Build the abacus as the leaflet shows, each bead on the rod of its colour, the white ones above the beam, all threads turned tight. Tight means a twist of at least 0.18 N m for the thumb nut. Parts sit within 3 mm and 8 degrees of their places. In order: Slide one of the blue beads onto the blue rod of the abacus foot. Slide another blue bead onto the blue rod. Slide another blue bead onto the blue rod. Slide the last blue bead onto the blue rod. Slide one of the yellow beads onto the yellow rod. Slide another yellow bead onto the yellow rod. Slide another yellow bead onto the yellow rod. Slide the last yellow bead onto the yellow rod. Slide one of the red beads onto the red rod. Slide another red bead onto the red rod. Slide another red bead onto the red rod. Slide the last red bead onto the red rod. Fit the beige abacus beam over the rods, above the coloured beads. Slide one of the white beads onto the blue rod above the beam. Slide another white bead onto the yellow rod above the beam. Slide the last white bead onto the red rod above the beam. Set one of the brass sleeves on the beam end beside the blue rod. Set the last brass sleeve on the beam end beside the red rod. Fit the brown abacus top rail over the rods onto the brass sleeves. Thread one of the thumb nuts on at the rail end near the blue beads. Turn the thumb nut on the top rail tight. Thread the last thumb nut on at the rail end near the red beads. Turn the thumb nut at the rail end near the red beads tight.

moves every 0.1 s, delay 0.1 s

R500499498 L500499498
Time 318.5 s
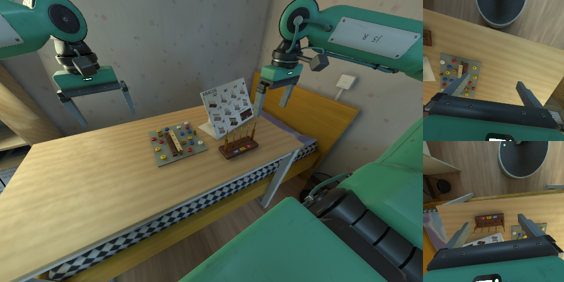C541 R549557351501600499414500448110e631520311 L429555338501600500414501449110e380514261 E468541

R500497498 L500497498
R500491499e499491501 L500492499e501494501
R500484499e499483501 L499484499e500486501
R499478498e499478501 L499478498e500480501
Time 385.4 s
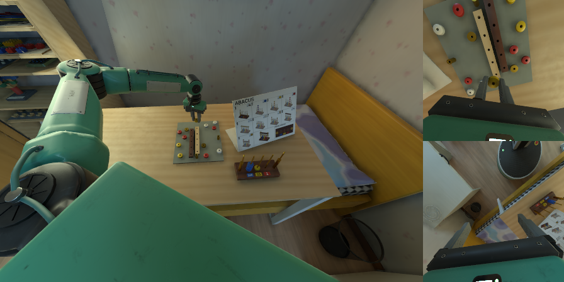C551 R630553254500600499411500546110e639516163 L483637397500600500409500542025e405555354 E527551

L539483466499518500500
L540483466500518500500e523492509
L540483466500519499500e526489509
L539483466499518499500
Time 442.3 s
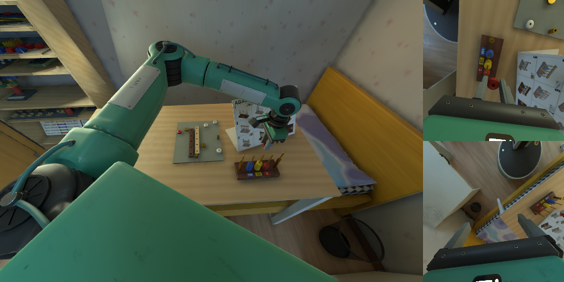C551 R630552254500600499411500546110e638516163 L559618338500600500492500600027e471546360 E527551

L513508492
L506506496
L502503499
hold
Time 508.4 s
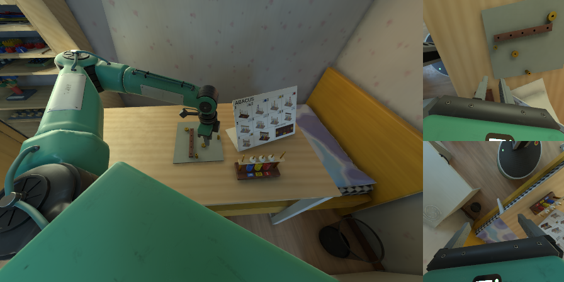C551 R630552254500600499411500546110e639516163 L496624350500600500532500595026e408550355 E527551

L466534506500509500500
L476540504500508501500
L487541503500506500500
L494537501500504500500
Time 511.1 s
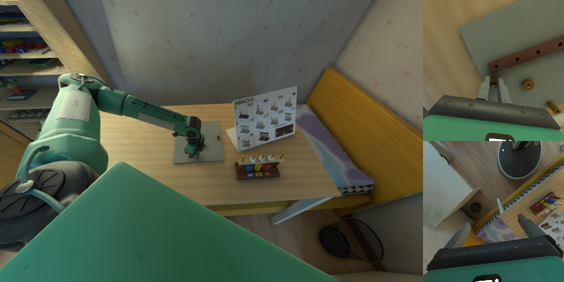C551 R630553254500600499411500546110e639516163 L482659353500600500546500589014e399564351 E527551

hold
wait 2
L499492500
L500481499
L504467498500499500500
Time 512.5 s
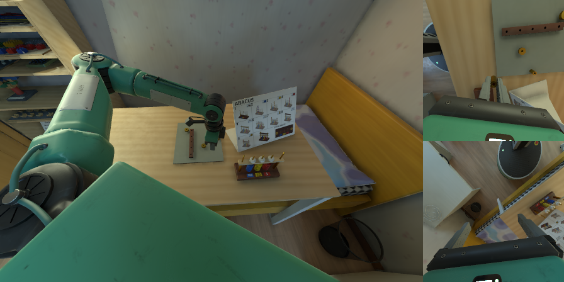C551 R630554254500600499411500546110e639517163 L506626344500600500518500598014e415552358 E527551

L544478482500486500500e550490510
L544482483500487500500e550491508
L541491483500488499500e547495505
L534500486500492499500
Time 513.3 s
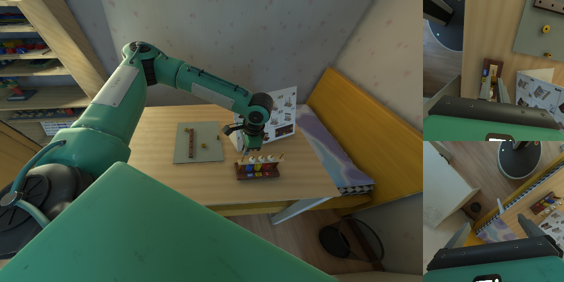C551 R630553254500600499411500546110e638516163 L535620332500600500492500600014e450547363 E527551

hold
hold
hold
L498502500
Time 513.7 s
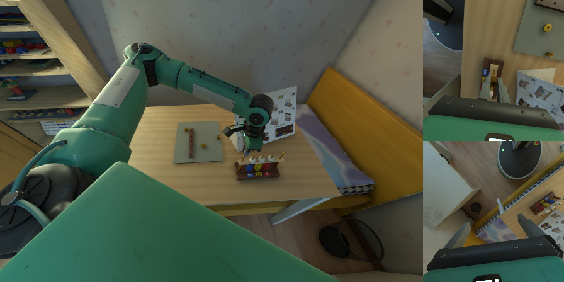C551 R630553254500600499411500546110e639516163 L536620332500600500492500600014e451548363 E527551

L498505500
L499506500
L499507500
L499513500
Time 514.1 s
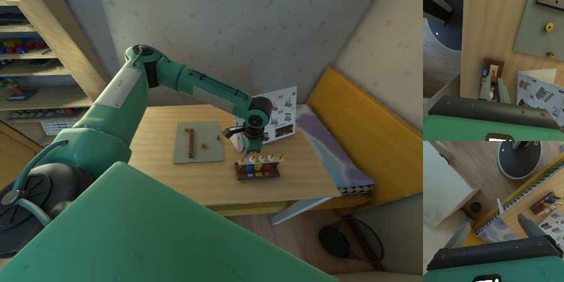C551 R630553254500600499411500546110e639516163 L536623332500600500492500600014e451549363 E527551

L499519499
L499522499
L499521499
L499514499e503506500
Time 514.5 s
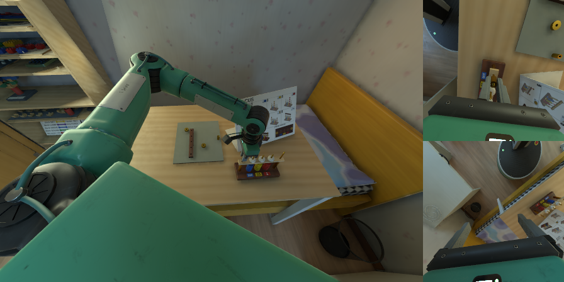C551 R630553254500600499411500546110e639516163 L536631332500600500492500600014e452554364 E527551

L499507499
hold
hold
hold
L498501499500500500512
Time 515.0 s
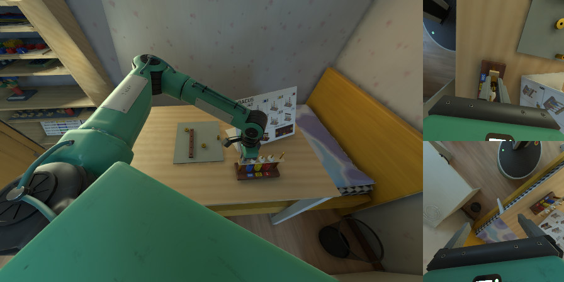C551 R630553254500600499411500546110e639516163 L536634332500600500492500600014e453555364 E527551

hold
hold
hold
L499495500
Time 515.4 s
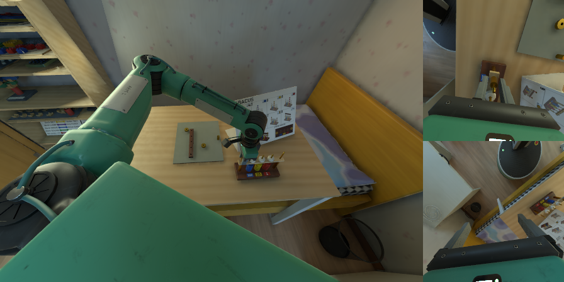C551 R630553254500600499411500546110e639516163 L536635332500600500492500600026e452556364 E527551

L499488500
L498477501
L497464503
L493464513
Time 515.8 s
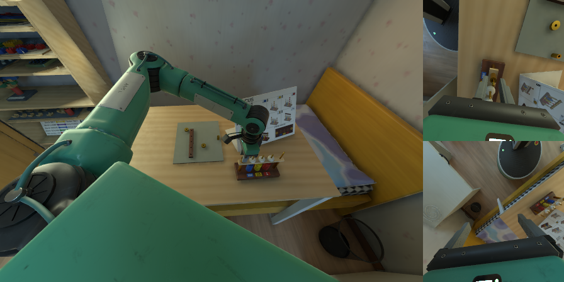C551 R630553254500600499411500546110e639516163 L536628332500600500492500600026e451553364 E527551

L485477528500499500500e476487499
L478492539500498500500e471495498
L474503543499497500500e467503498
L472511540500497500500e469506497
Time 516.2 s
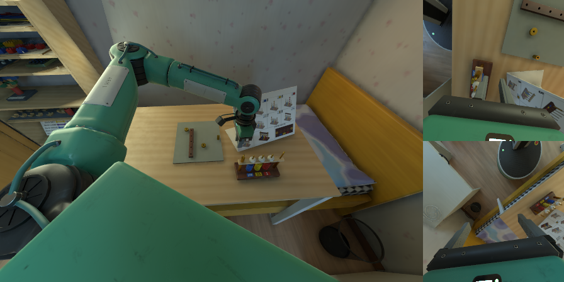C551 R630553254500600499411500546110e639516163 L529619346500600500490500600026e441547363 E527551

L470518534500497500500
L471524531500497500500
L475529531501497500500
L482532533501497500500
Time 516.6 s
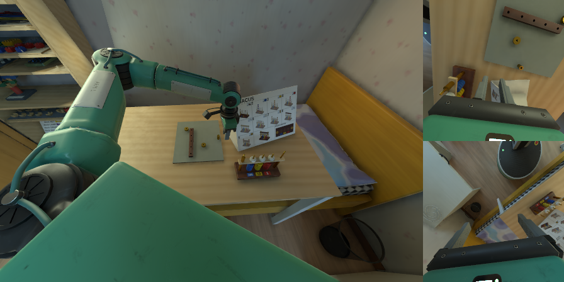C551 R630552254500600499411500546110e638515163 L517627361500600499486501599026e428550362 E527551

L490532535500497500500
Re501498502 L496531535500497500500e508513502
L498530532501498500500
L497526526501498500500
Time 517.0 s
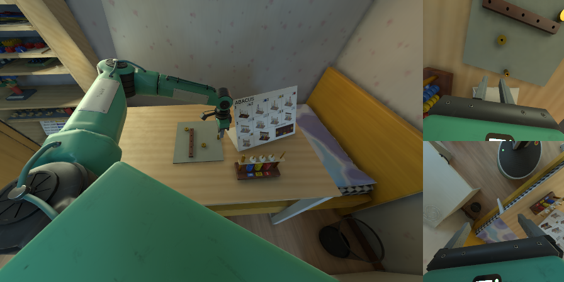C551 R630552254500600499411500546110e639516163 L514642377500600499481501598026e426558361 E527551

L495521519
L495515513
L496510508
L497505504
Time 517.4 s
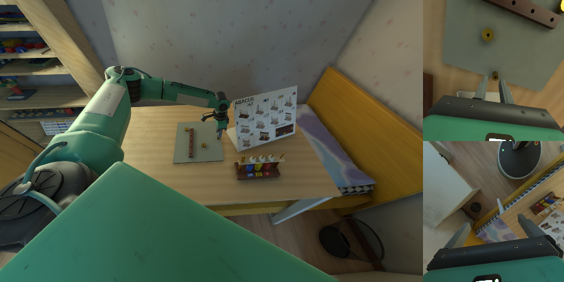C551 R630552254500600499411500546110e639516163 L512651385500600500480500598026e428563362 E527551

hold
hold
hold
L499505499
L500512499
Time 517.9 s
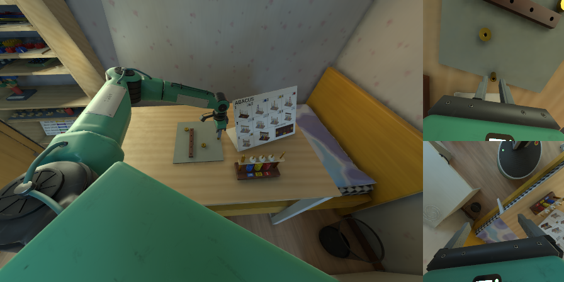C551 R630552254500600499411500546110e639516163 L512652385500600500480500598026e428564362 E527551

L500514499
L499512500
L499507500
L499503499
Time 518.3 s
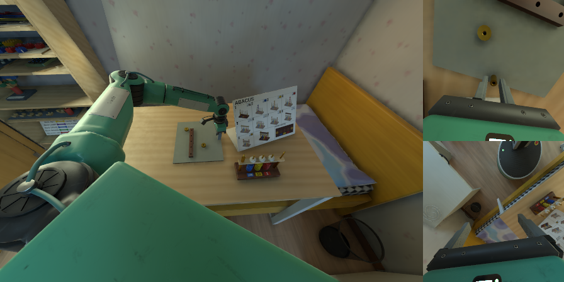C551 R630552254500600499411500546110e639516163 L512658385500600500480500598026e430567362 E527551

hold
hold
L500499499500500500474
hold
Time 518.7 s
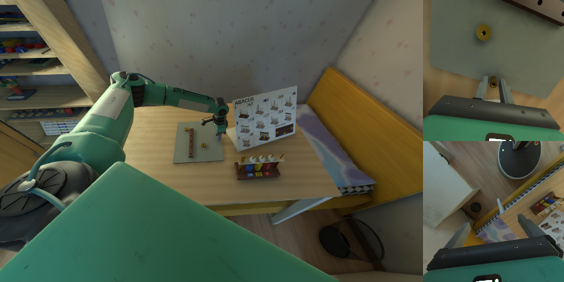C551 R630552254500600499411500546110e639516163 L512659385500600500480500598026e430567362 E527551

hold
hold
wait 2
L499491500e502492501
L498481499e499488501
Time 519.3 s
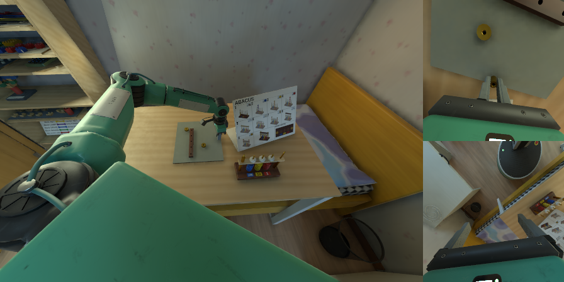C551 R630552254500600499411500546110e639516163 L512659385500600500480500598015e430567362 E527551

L493467496
L487459490
L493455481500501500500
L502458472500502500500
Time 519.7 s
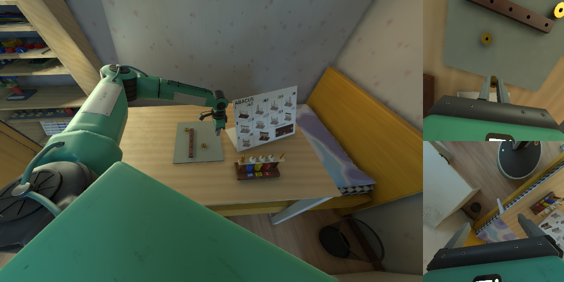C551 R630552254500600499411500546110e639516163 L509646383500600500480500598015e424560361 E527551

L513460468500502500500e505480501
L521462469499502500500
L530466474499502501500
L538470480500502500500
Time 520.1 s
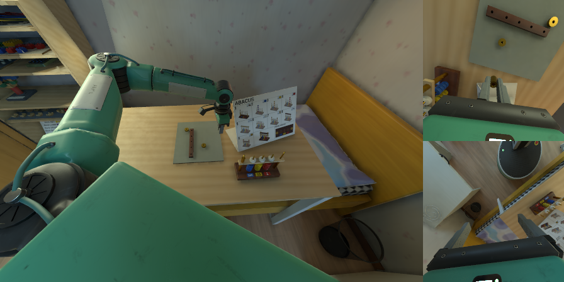C551 R630553254500600499411500546110e639516163 L514629371500600500483500599015e425552361 E527551

L545476486500502500500e544490506
L548483490500502500500e549491504
L549489486500502500500e550495502
L548493479500502499500e548499500
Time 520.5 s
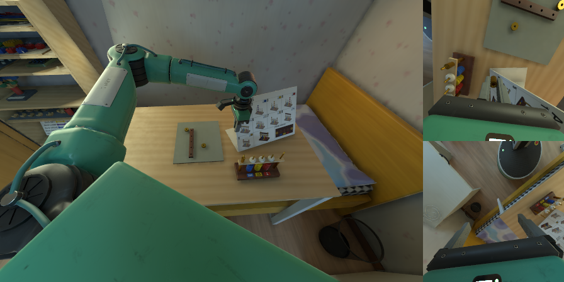C551 R630553254500600499411500546110e639516163 L533618364499600500486500599015e442547363 E527551

L546495475500502499500e549498497
L545497473500503499500
L544497471
L543498469500502499500
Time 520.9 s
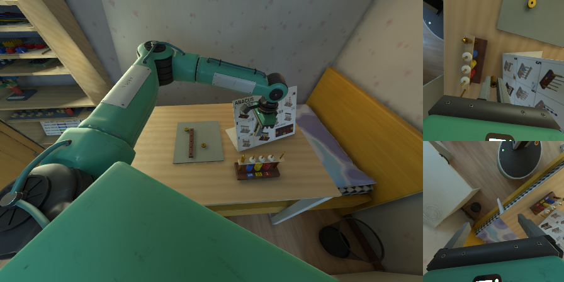C551 R630553254500600499411500546110e639516163 L554616354499600500489500599015e463546362 E527551

L540499470e546502488
L536501472500502500500e541502487
L529504477e534505488
L521507483e525505490
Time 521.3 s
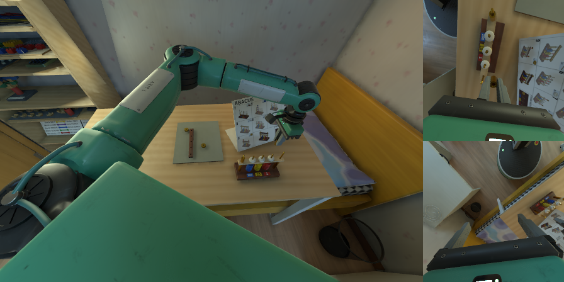C551 R630553254500600499411500546110e638516163 L573617341499600499492500600015e482548357 E527551

L512507490e517505493
L506506495e510506496
hold
L499500499
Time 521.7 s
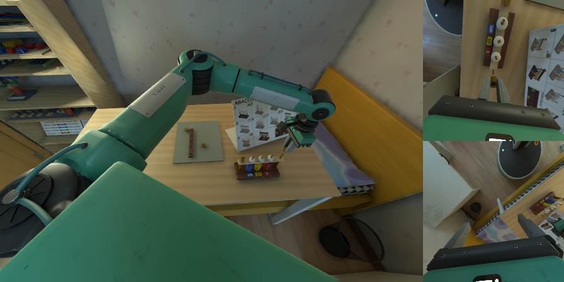C551 R630553254500600499411500546110e638516163 L580620336499600499493500600015e490550354 E527551

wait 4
L498499500
hold
hold
L497502500
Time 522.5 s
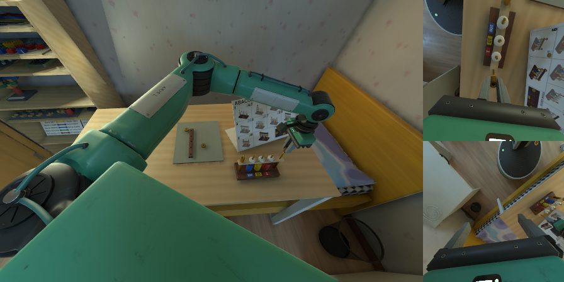C551 R630553254500600499411500546110e638516163 L580620336499600499493501600015e490550354 E527551

L497504500
L498505500
L498507499
L498514499
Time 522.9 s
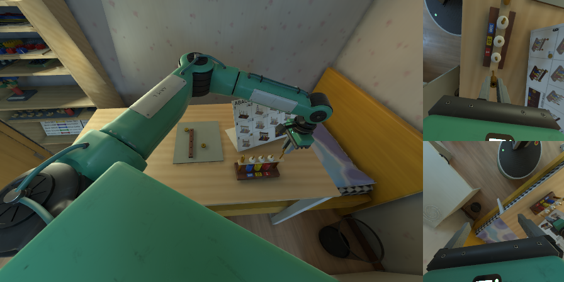C551 R630553254500600499411500546110e638516163 L579622336500600499492501600015e490551354 E527551

L498520500
L498522500
L498520500
L498513500501500500500
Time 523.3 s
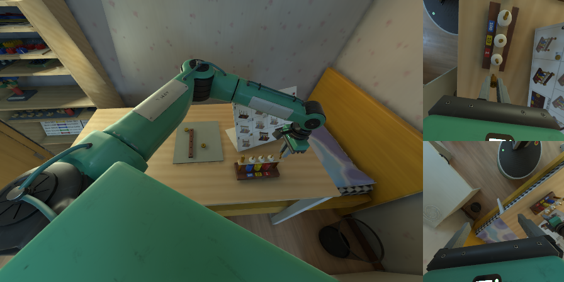C551 R630553254500600499411500546110e638516163 L579630336500600499493501600015e490556354 E527551

L498507499
hold
hold
hold
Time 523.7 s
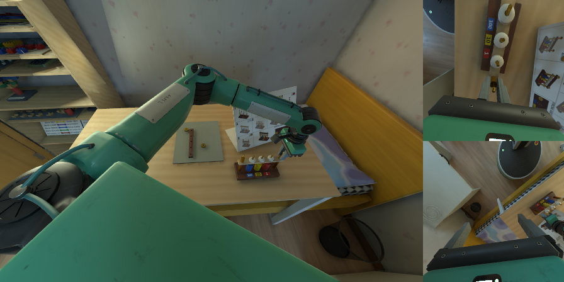C551 R630553254500600499411500546110e638516163 L579634336500600500492500600015e491558354 E527551

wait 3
L498499499500500500511
hold
L499498500
L499492500
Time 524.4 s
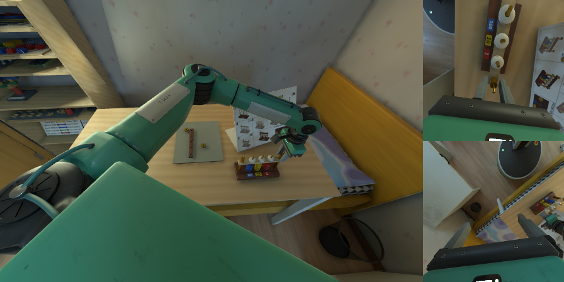C551 R630553254500600499411500546110e638516163 L579634335500600500492500600026e491558354 E527551

L499484500
L494472502
L486462505500500500508
L472468510500497500500e474481510
